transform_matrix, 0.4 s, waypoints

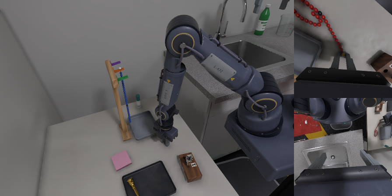R 308 25 538, 0 0 -100, 0 100 0, 110. L 182 497 12, 0 0 -100, -85 -53 0, 20. Camera -294 658 717, 76 -14 -64, -23 -97 -7
right matrix: -1.000 -0.001 0.000 0.308 -0.001 1.000 -0.001 0.025 0.000 -0.001 -1.000 0.538; gripper: 0.110
left matrix: 0.529 -0.849 -0.003 0.182 -0.849 -0.529 -0.001 0.497 -0.001 0.003 -1.000 0.012; gripper: 0.020

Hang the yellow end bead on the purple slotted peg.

right matrix: -1.000 -0.001 0.001 0.308 -0.001 1.000 0.000 0.025 -0.001 0.000 -1.000 0.538
left matrix: 0.529 -0.849 -0.003 0.182 -0.849 -0.529 0.000 0.497 -0.001 0.003 -1.000 0.012; gripper: 0.008
